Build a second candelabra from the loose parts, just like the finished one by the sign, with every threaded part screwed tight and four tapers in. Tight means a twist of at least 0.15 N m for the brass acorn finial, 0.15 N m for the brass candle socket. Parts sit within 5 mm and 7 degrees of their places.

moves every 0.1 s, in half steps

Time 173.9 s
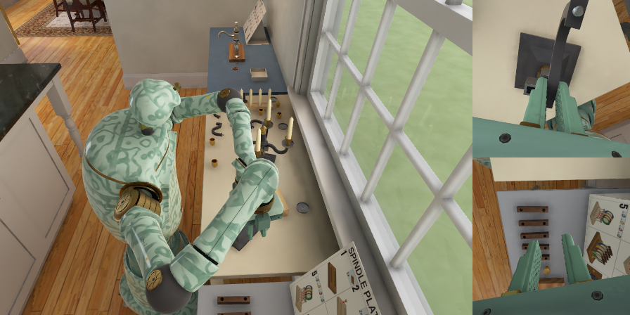C543 R515678362500600500597500525026e469654317 L509720414499600500433499426012e496650484

L500508506
L500508504
L499508502
L499508502
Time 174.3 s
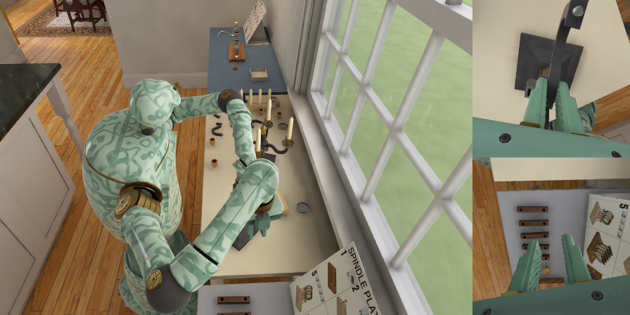C543 R515678362500600500597500525026e469654317 L509722415499600499433499425012e497652485

L499508502
L497512501
L497510501
L497510501
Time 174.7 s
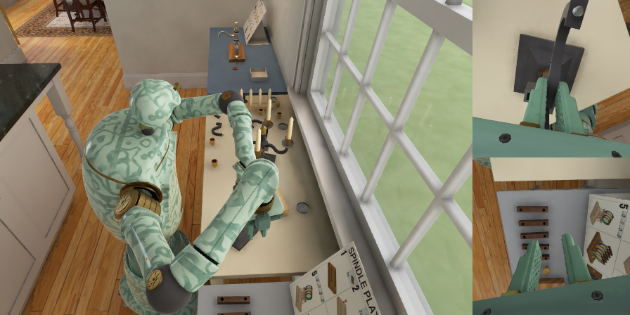C543 R515678362500600500597500525026e469654317 L509725415499600499433499425012e497653485

L497510501
L497510501
L497508501
L497508501
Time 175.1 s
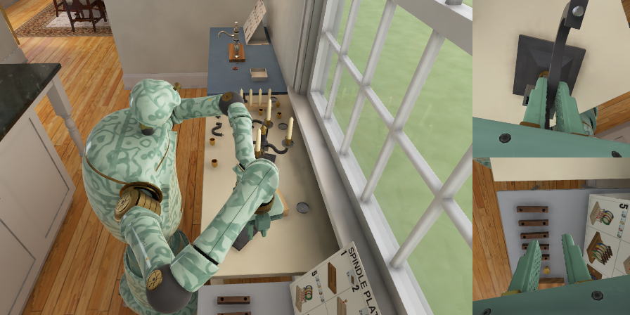C543 R515678362500600500597500525026e469654317 L509727415500600499433499426012e498654485

L497510501
L497510501
L497510501
L497510501
